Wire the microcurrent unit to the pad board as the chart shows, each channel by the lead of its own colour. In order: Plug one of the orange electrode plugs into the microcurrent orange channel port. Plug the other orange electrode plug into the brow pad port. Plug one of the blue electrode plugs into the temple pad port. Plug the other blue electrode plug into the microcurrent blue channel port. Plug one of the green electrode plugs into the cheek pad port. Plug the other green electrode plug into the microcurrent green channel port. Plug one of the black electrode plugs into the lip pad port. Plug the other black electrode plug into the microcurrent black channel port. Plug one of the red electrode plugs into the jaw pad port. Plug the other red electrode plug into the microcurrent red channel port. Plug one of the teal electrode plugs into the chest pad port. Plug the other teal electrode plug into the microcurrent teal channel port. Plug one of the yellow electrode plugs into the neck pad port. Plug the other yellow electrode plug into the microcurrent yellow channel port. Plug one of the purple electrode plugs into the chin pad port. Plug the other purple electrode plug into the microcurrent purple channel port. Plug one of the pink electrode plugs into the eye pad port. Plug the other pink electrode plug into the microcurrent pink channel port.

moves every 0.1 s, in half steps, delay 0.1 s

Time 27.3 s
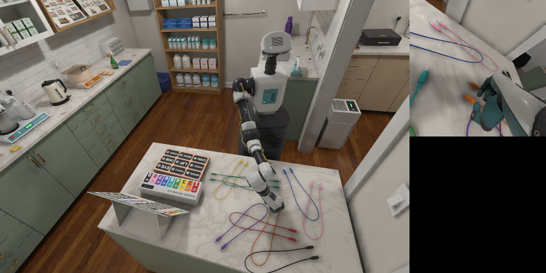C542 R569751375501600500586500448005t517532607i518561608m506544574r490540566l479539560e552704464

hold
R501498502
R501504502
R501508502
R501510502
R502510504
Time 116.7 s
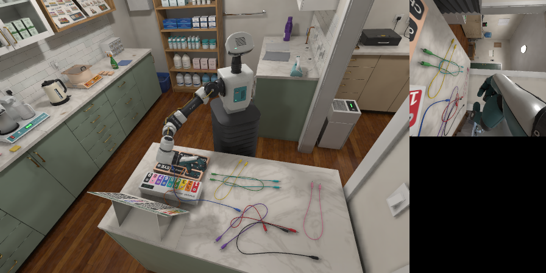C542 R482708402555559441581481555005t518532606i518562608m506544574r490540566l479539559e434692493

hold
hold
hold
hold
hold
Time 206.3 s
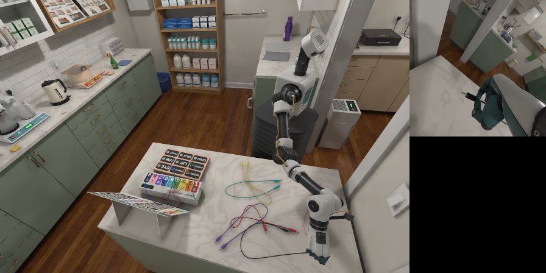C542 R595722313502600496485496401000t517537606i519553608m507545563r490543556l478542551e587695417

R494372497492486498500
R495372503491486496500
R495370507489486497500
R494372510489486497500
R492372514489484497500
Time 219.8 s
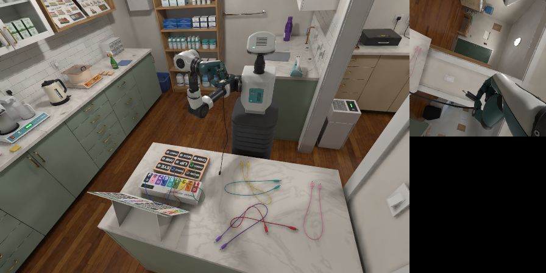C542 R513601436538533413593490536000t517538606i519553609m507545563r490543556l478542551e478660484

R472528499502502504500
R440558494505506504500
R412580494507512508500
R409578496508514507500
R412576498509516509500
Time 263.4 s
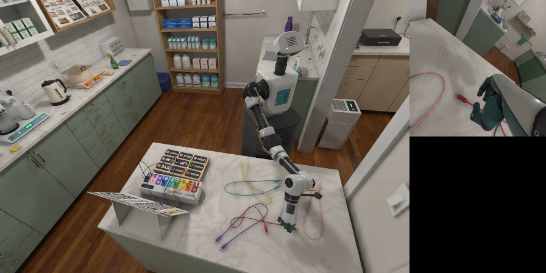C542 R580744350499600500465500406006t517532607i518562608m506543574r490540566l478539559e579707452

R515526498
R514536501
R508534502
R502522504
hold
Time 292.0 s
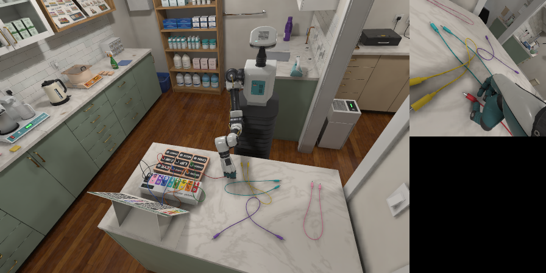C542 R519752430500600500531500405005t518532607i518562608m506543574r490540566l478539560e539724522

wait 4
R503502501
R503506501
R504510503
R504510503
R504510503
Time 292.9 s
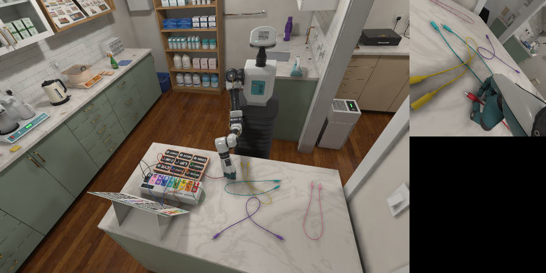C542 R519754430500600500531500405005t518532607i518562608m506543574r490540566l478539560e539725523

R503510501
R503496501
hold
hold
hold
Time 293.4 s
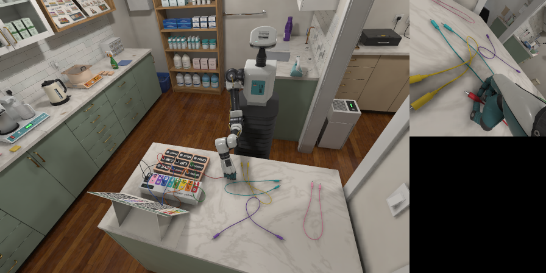C542 R519754430500600500531500405005t518532607i518561608m506543574r490540566l478539560e539725523

hold
hold
Rt500504500i501495500
hold
Rt500504500i501495500
R501498502t500500499i500498499
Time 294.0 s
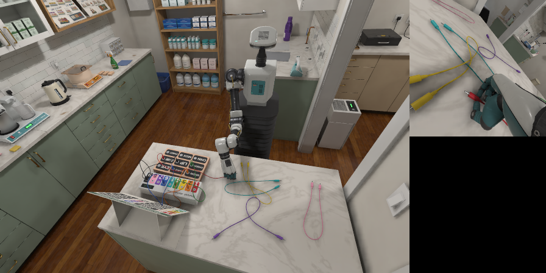C542 R519754430500600500531500405001t518534607i519558608m506543574r490540566l478539560e539725523

Rt501505496i501494496m500500498r500501498l501501498
Rt501510493i501490493m500500497r500500497
R503498501t501511494i502490494m500500497r500500497l501500497
R503498501m500500497r500500497l501500497
R503500501t501506498i501494498m500500497r500500497
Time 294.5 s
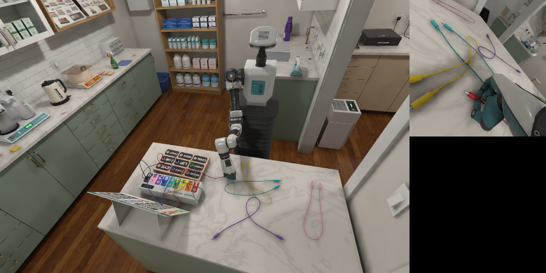C542 R519755430500600500531500405000t518536605i519556607m506543571r490540563l479539557e539725523

Rt500504499i499496499m500500497r500500497l500500498
R503502501t501504499m500500497r500500497l500500498
R501502502t501506498i500495498m500500497l500500498
Rt501507496i501494497m500500497r500501497l500501498
Rt501508496i501493497m500500497l500501498
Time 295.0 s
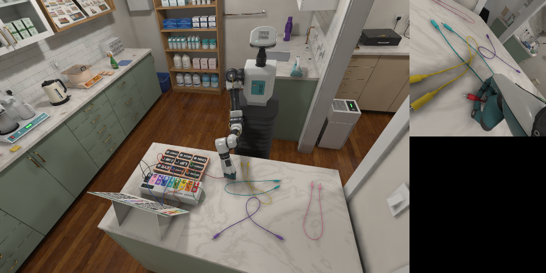C542 R519755430500600500531500405000t517536606i519556607m506543566r490540559l479539553e538725523

Rt502509495i502492496m500501498
Rt502510495i502491496m500501498r499501499l500501499
Rt502511495i502491495m500501499
R504500503501500502500i501490495r500502499l500501499
hold
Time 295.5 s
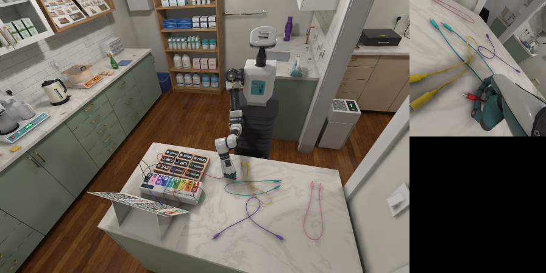C542 R519755430500600500531500405000t518537605i521556607m506545563r490542556l478541551e538725523

hold
hold
hold
Rt501506497i498494497
Rt500501500i500499500
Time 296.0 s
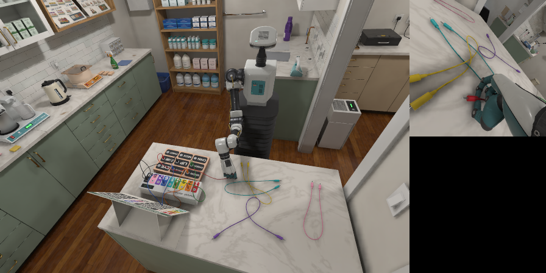C542 R519755430500600500531500405000t517537605i522555607m506545563r490543556l478542551e539725523

Rt500498500i501502500
Rt500496501i501503500
Ri501503500
Rt500499500
Rt501499500i500503501m500499502r500499502l500499501
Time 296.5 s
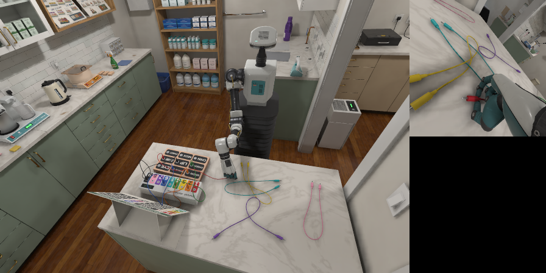C542 R519755430500600500531500405003t517533606i523558606m506545563r490543556l478542551e539725523

Ri500503501
Ri499503501m500500502l500500501
Rt500499500i499503501
Ri499503502
hold
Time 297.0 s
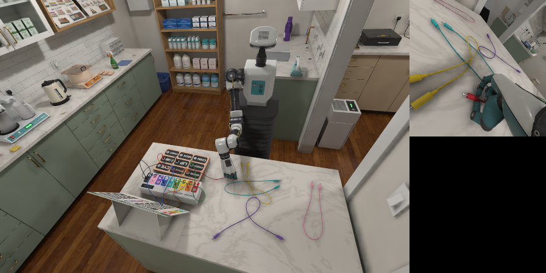C542 R519755430500600500531500405005t517532605i522560606m506544565r490542558l478541552e539725523

hold
Rt500501500
hold
R500500500
hold
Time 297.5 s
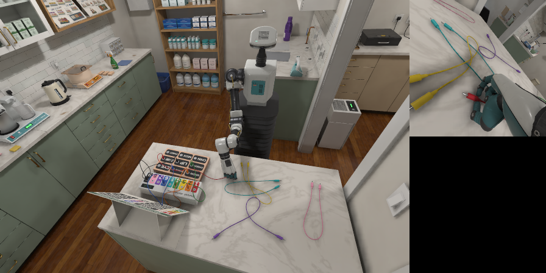C542 R519755430500600500531500405004t517533605i521560607m506544565r490542558l478541552e539725523

Ri501502502
hold
hold
R501500502i500502502
Rt500502501i498501502m500499509r500498508l501498507
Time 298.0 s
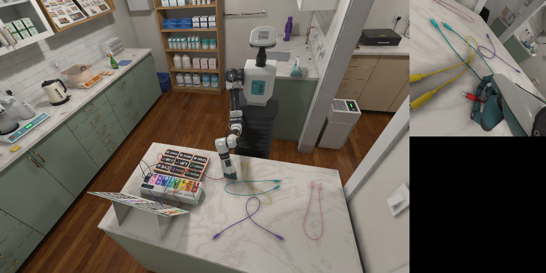C542 R519755430500600500531500405004t517533605i522560607m506544565r490542558l478541552e538725523

Rt500504501i496497501l501498508
Ri497496501
Rt500503500i498496500
Rt500502500i500496501
Rt500497500i500500501
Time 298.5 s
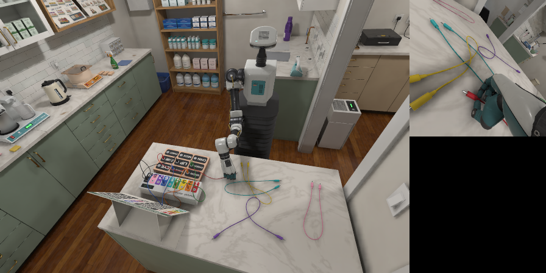C542 R519755430500600500531500405000t517537606i519556607m506543574r490540566l479539560e538725522

Rt500501498i500497499m500500499l500500499
Rt501507495i501493495m500500497r500500497l500500497
Rt501512493i502489493l501500497
Ri502490495m500500497r500500497
Rm500500497r500500497l501501498
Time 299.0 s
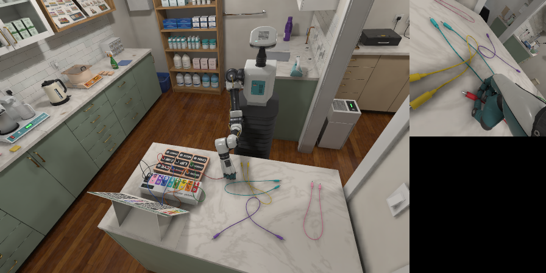C542 R518755430500600500531500405000t517538604i521553606m506543570r490540562l479539557e538725523

Rt502510496m500500497l501500498
Rm500500497r500500497l500500498
Ri500491495m500500497r500500497l500500498
R503492501
R503470501t503511495i500490495m500500497r500501498l500501498
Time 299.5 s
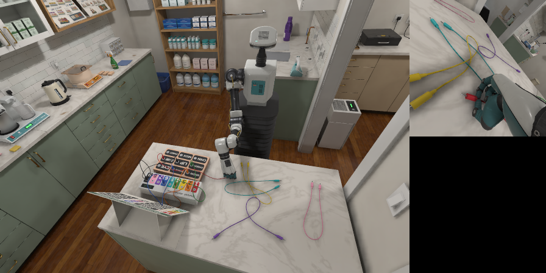C542 R518755430500600500531500405000t517539605i523553606m507543566r491540559l479540554e538725523

R496446500498498501500t502510495i498491495l500501498
R478430498493490504500t502506497i499494497m500501498r499501498
R461430499489480509500t502504498i500495498r499501499l500501499
R446440498485470510500m500501499l500501499
R437450498483466514500m500501499r500502499
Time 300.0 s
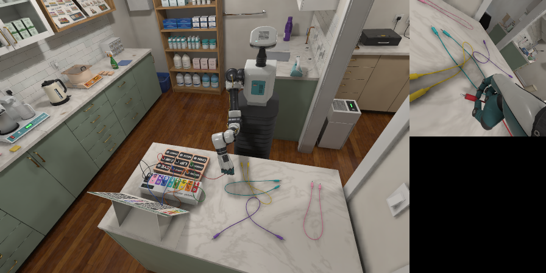C542 R512742429496600494541496409000t517538606i520554608m507544563r490541557l478541551e532722520

R432454501483464514500t501505498
R434454504481464515500t501506497i500493496
R435452506481464515500t501507497
R438452511481464515500t502509496i501492495
R437450514481464515500i502491495
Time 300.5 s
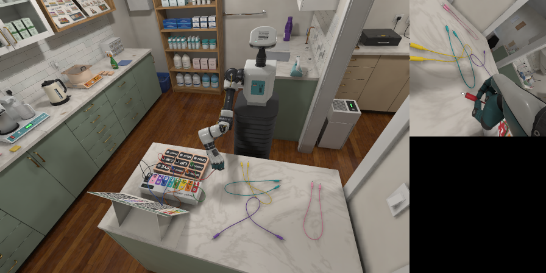C542 R495731429488596476567490426000t517538606i519554608m507545563r490543556l478542551e514719520

R439450518483464514500t502510495i502490494
R440452519483466514500t502511494i502489493
R440450524481466515500t502512493i501488492
R440450528481464515500
R442448532482464517500i501489493
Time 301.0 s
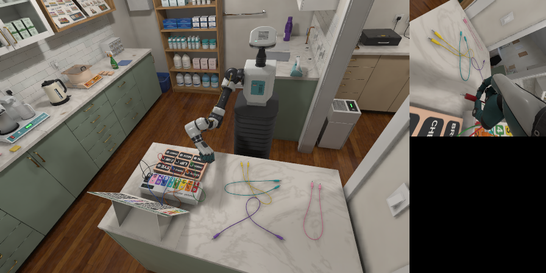C542 R480720433486590458587490451000t516539606i520553608m507545563r490543556l478542551e496714525

R442448536483464514500t502511494
R445448542483466514500
R444446547482464512500i501490494
R446444551480464513500i502489493
R445442558480464513500t503512493
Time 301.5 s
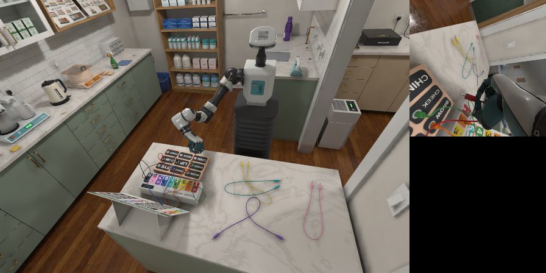C542 R466707442491580441598496479000t516539606i521553608m507545563r490543556l478542551e480705533

R446440564479466512500
R447436570481466511500
R449434576480464509500
R450432583477464508500
R453428588476466506500
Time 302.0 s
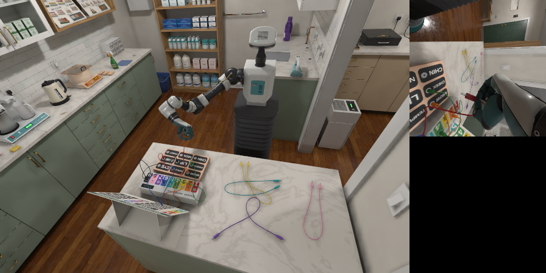C542 R453693458504568427600504509000t516539606i519553608m507545563r490543556l478542551e464693548

R457426592475470505500
R461424595474472503500
R465426595475474500500
R469422593475476500500
R473422592475480500500
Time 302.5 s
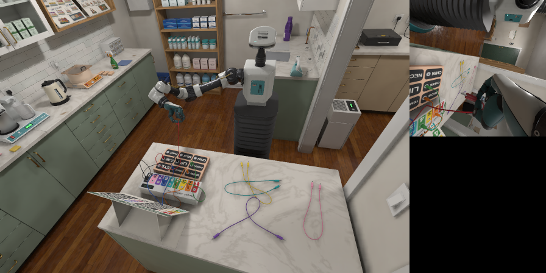C542 R444675480520552417595510529000t516539606i519553608m507545563r490543556l478542551e455678566

R479426582477484499500
R486442565481488499500
R494462542488492500500
R499480519t503511494
R503492505t502508496i501493496
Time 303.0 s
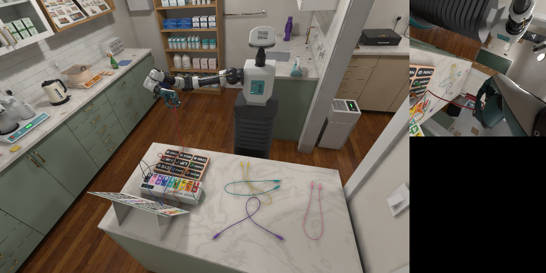C542 R440662493528540413592514536000t516539606i519553608m507545563r490543556l478542551e453668577

Rt502506497i501495497
hold
Rt502505498
hold
hold
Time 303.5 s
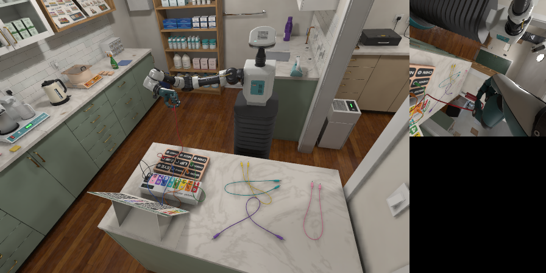C542 R440662493528541413592514536000t517538606i519553608m507545563r490543556l478542551e453668577

R504498500t502504498i501496498m500500502r500500501l500500501
hold
Rt501504498m500499503r500499502l501499502
hold
hold
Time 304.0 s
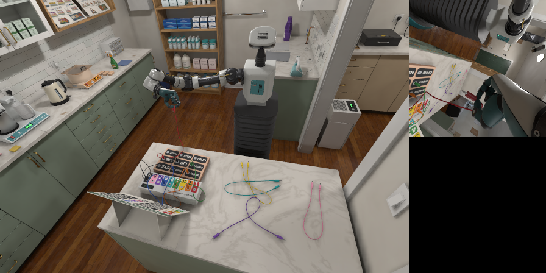C542 R440663493528541413592514536000t517538606i519554608m507544566r490542558l479541553e453668577

hold
hold
B500496507
B502487521
B503476538
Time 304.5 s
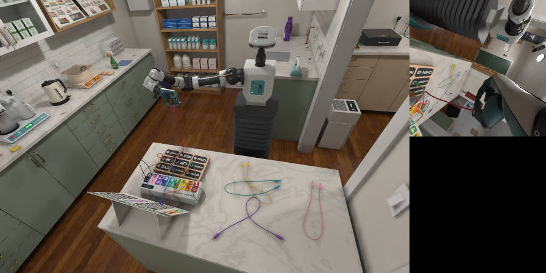C542 R441662489531541414591515539000t517538606i519554608m507544566r490542558l479541553e451668574

B505466551
B506459562
B507456567
B506457567
B506461561
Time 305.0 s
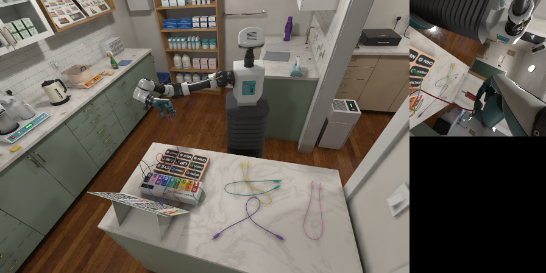C542 R438663463548540422581514557000t517538606i519554608m507544566r490542558l479541553e432668548

B505469550
R511494503 B503478535
B501489518
B500494510
B498491516
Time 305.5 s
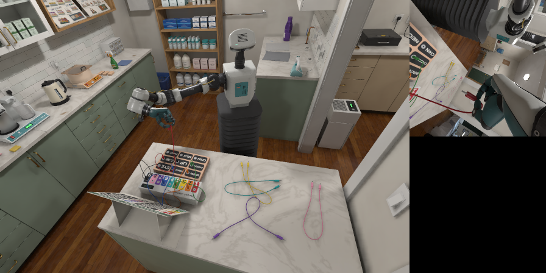C542 R442663449556541428574514566000t517538606i519554608m507544566r490542558l479541553e424668533

B495482530
R491502500499500498500 B494473543
B493466552
B492462558
B492462561
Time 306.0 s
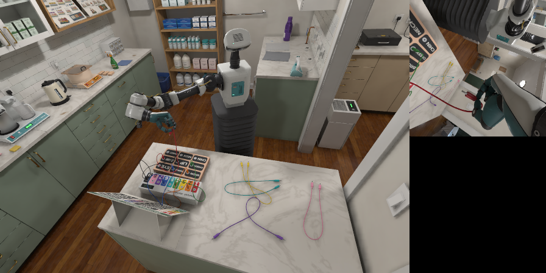C542 R445663436567540437563514576000t517538606i519554608m507544566r490542558l479541553e417668516

B493463559
B493467554
B494472545
B496479534
B498488520
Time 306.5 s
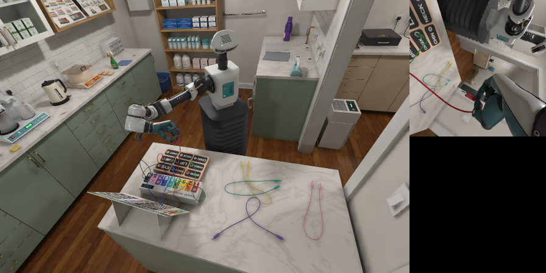C542 R454663421577540450549514586000t517538606i519554608m507544566r490542558l479541553e411668495

B498495510
B496494511
B492488522
B487481536
B483475547
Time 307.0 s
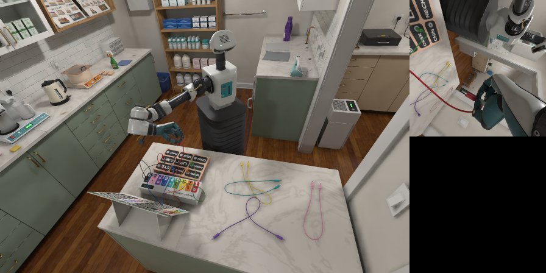C542 R460662418580540456542514589000t517538606i519554608m507544566r490542558l479541553e410668488

B482470554
B481468558
B480468559
B481470557
B484473550
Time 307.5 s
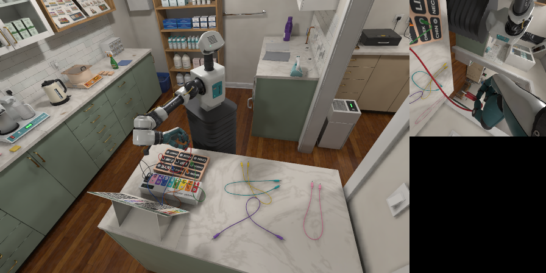C542 R471663411588540473523514596000t517538606i519554608m507544566r490542558l479541553e410668470

B487478539
B490485527
B495493515
hold
hold
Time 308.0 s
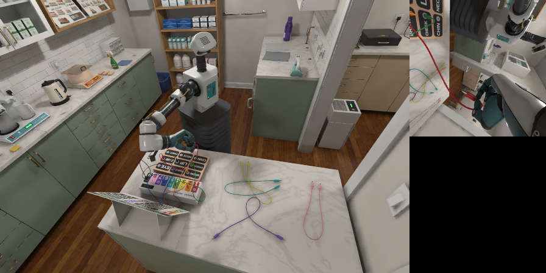C542 R477662409590540481515514598000t517538606i519554608m507544566r490542558l479541553e411668462

hold
hold
hold
hold
hold
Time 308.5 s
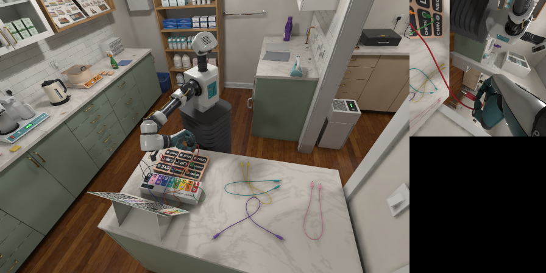C542 R477663408589540480515514598000t517538606i519554608m507544566r490542558l479541553e411668462

hold
hold
R511516503502500504500
R519538501503500510500
R529570498506500515500
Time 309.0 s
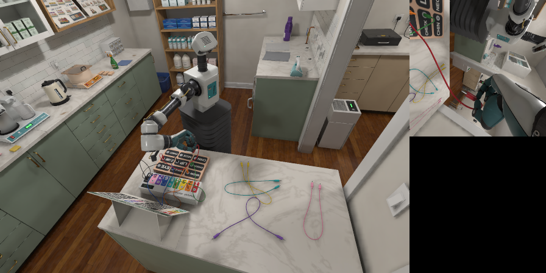C542 R479667408588544481515514598000t517538606i519554608m507544566r490542558l479541553e412669462

R533588493508502518500
R527604487511504519500
R514606483510506518500m500500501r500500501l500500501
R495606478510508515500
R479602475511512512500
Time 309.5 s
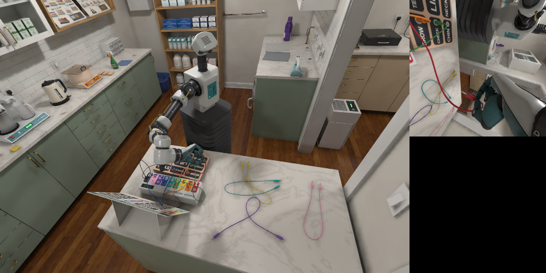C542 R482693404580556482517507598000t517538606i519554608m507544567r490542559l478541554e417679460

R465600474512514509500
R457592476510514506500
R456576483509512504500
R464554488506510503500
R477530495m500500501r500500501
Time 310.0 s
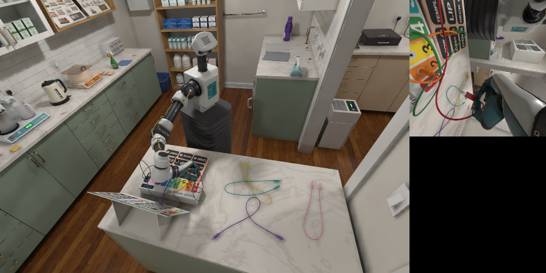C542 R473712398576561479527500596000t517538606i519554608m507544567r490542559l478541554e419685461

R487514501501502502500
R495504503
Rm500500499r500500499
hold
hold
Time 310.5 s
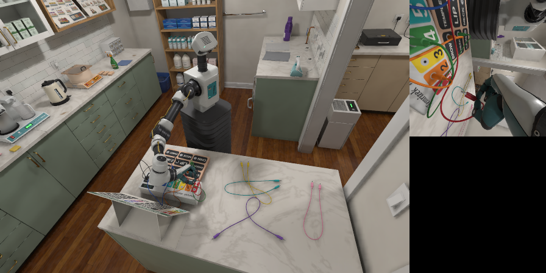C542 R472714398576561479527500596000t517538606i519554608m507544567r490542559l478541554e419685461

R505510504
R509526504
R512546505
R509554504500502500500
R505546504
R502526504
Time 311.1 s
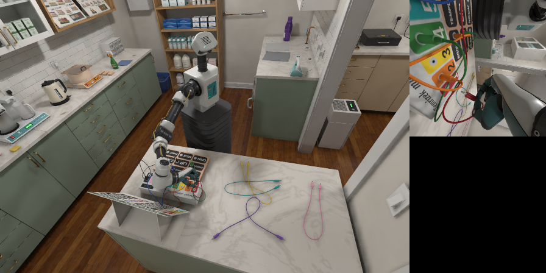C542 R474724398576561478527500596000t517538606i519554608m507544566r490542559l478541554e421689462

R500508504
hold
hold
hold
hold
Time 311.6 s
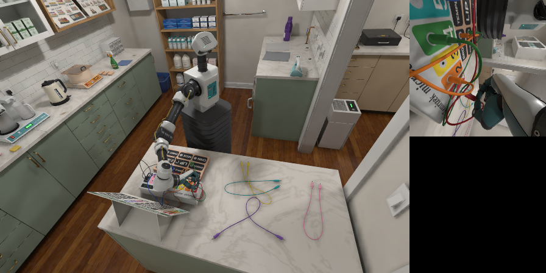C542 R474726398576561478528500596000t517538606i519554608m507544566r490542559l478541554e422690462

hold
R502504499
R503510496
R506514494
R503514494
R504512498
R501506502
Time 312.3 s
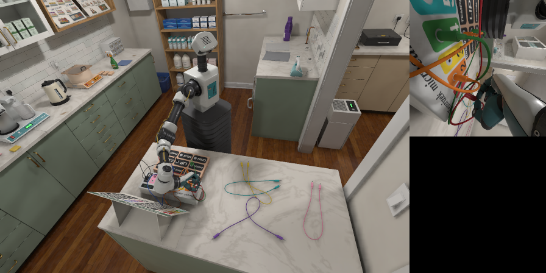C542 R474729396576561478528500596000t517538606i519554608m507544566r490542559l478541554e427692460

R498500505
R496498505t501505497i501495497m500500499r499500499l500500499
R491496505
R487496505
R482498505t501506498r500501499
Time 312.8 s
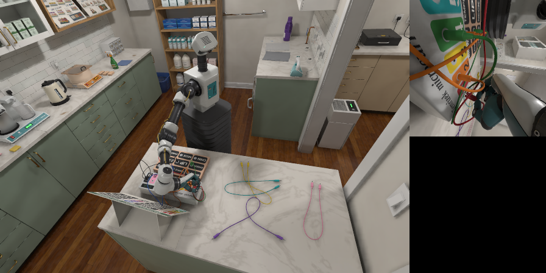C542 R474730396576561478528500596000t517538606i520554608m507544566r490542558l478541553e427691460

R480500504t502506497i501494496
R478500505t502507497i501493496
R480502504t502507496i501492495
Rt502508496i501491495
hold
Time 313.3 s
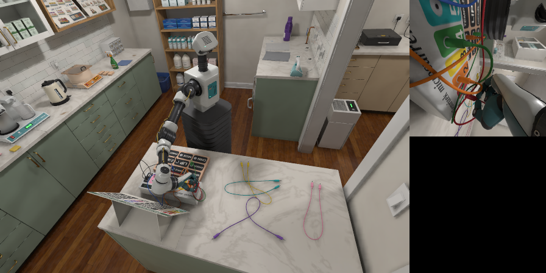C542 R471728396576561478527500596000t516539606i519554609m507544566r490542558l478541553e426690460

R499506503t503509495i502490494
R506502503t503510495
R515498510t503510494i502489493m500501499
R520494516
R517490518t503512493i502488493r500500499l500501499
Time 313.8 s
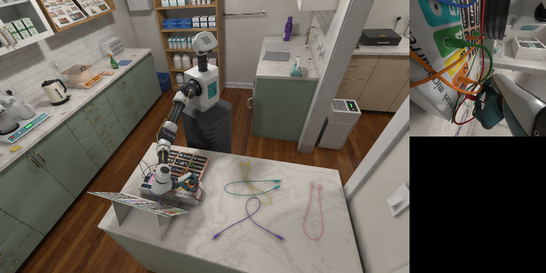C542 R472729396576562478528500596000t517539606i520553608m507545565r490542558l478541553e424691461

R511488512t502511494i500490494m500500499
Rt502507496i501493496m500500498r500501498l500501498
Rt502506497i501494497
R500496504
hold
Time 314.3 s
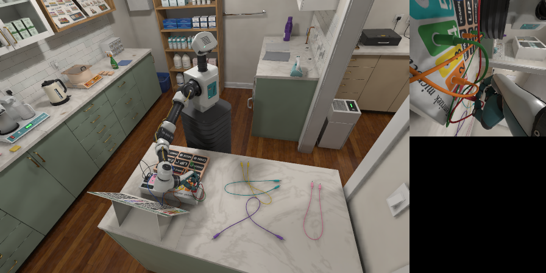C542 R474728398576562478528500596000t517539607i520553608m507545563r490543556l478542551e422691462

hold
hold
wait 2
R497496504
R493496504
R493496504
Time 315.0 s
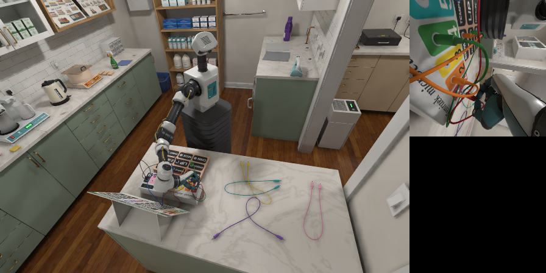C542 R473728398576562478528500596000t517538607i519553608m507545563r490543556l478542551e422691462

R496496505
R501500506
R506504506
R508508507
R509508504
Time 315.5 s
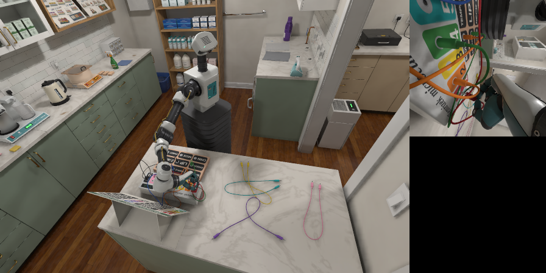C542 R473729398576561478528500596000t517538607i519553608m507545563r490543556l478542551e422691462

R506506503
R504502503
R500500504
hold
hold
